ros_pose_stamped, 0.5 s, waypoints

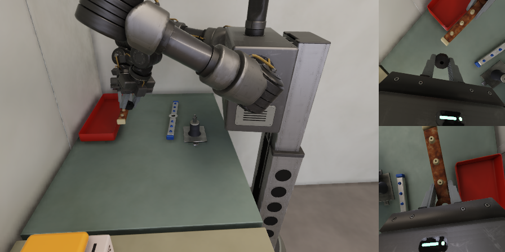R 546 -79 982, -9 48 -87, 98 17 -1, 29. L 468 94 1074, 42 -17 -89, -71 -67 -21, 30. Base. Camera 197 845 1442, 6 -86 -51, -100 -8 1
right_pose: {position: {x: 0.5461, y: -0.0792, z: 0.9819}, orientation: {x: -0.622, y: -0.741, z: -0.160, w: 0.197}}
right_gripper: {position: 0.0291}
left_pose: {position: {x: 0.4683, y: 0.0943, z: 1.0740}, orientation: {x: -0.883, y: 0.406, z: -0.234, w: 0.009}}
left_gripper: {position: 0.0302}
base: {forward: 0.0000, left: 0.0000, turn_left: 0.000}

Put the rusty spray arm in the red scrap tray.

right_pose: {position: {x: 0.6410, y: -0.1406, z: 0.9522}, orientation: {x: -0.630, y: -0.734, z: -0.164, w: 0.193}}
right_gripper: {position: 0.0000}
left_pose: {position: {x: 0.4680, y: 0.0948, z: 1.0741}, orientation: {x: -0.883, y: 0.406, z: -0.234, w: 0.008}}
left_gripper: {position: 0.0000}
base: {forward: -0.0001, left: 0.0000, turn_left: 0.001}
